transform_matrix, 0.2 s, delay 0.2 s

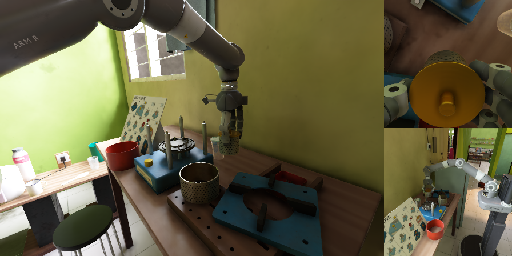R 778 -98 172, 0 0 -100, 94 33 0, 71, tips 0 -51 176, 30 33 178, 0 44 178, -30 31 178. Base. Camera 233 -449 400, 67 69 -28, 70 -71 -7
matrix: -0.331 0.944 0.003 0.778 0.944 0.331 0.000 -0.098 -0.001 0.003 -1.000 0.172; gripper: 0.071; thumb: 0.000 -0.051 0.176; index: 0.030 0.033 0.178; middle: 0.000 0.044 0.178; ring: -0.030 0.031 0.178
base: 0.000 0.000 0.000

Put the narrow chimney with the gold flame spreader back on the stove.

matrix: -0.542 0.841 -0.001 0.759 0.841 0.542 -0.001 -0.071 0.000 -0.001 -1.000 0.262; gripper: 0.056; thumb: 0.000 -0.037 0.174; index: 0.030 0.024 0.176; middle: 0.000 0.036 0.177; ring: -0.030 0.024 0.176
